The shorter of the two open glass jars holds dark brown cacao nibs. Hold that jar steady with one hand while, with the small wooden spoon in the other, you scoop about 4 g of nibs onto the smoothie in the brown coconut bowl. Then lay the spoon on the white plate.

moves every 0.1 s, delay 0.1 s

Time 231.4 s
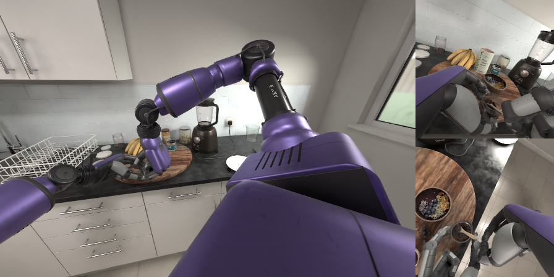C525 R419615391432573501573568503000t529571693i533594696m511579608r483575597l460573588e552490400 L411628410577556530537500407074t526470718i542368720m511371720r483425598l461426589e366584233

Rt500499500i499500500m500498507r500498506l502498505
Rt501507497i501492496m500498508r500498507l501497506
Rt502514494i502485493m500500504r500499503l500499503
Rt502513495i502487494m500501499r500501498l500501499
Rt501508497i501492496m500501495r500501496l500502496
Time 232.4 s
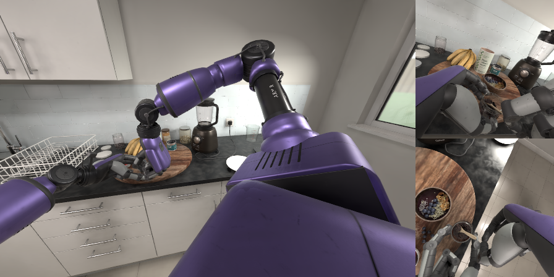C525 R419615391432573501573568503000t529568695i532597697m512579608r483575596l460574588e552490400 L411628410577556530537500407074t526470718i542368720m511371720r483425598l461426589e366584233

Rt501509497i501491496m500498508l502497506
Rt502515494i502485492m500500503r500500502l501499502
Ri502488493m500501498r500501498l500501498
Rt501507497i502493496m500501495r500501496l500501496
Rt501502499i501498499m500501495r500501496l500501496
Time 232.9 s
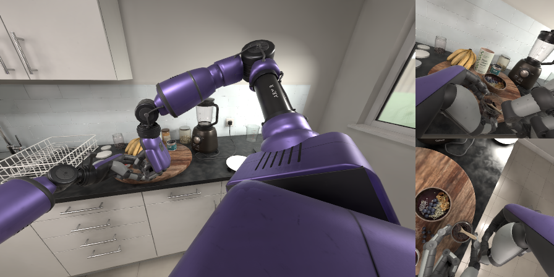C525 R419615391432573501573568503000t529572693i532592695m512578613r483574601l461572591e552490400 L411628410577556530537500407074t526470718i542368720m511371720r483425598l461426589e366584233

Rt500497501i500502501m500501495r500501496l499501497
Rt499495502i499504502m500501498r500502497l499502498
Rt500496501m500499503r500500502l501500503
Rt500501499i500499499m499498508r500498506l502498506
Rt502509496i502491495r500498506
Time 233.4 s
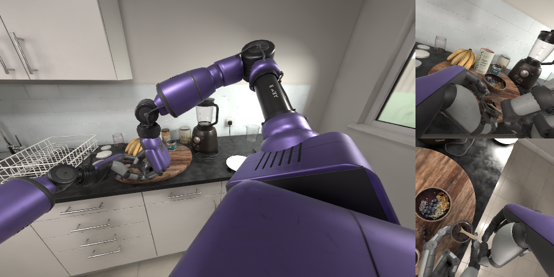C525 R419615391432573501573568503000t529568694i532596697m511578612r484574600l461572591e552490400 L411628410577556530537500407074t526470718i542368720m511371720r483425598l461426589e366584233

Rt502515494i503485493m500500502r500499502l501499502
Rm500501498r500501498l500501498
Rt501507498i501493497m500501495r500501496l500501496
Rt500502499i499498499m500501495r499501496l500501496
Rt500497501i499503501m500501495r499501496l500501497
